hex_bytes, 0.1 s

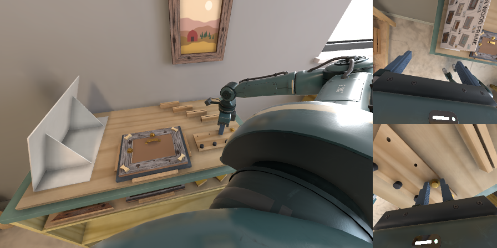R 170 480 489, 0 100 0, 29 0 96, 27. L -580 107 138, -7 94 33, 98 1 19, 110. Base. Head -45 42. Camera 522, 0 67 74, 100 0 0

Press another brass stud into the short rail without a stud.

800800800800800800FD3800800800800800800000800800800800800
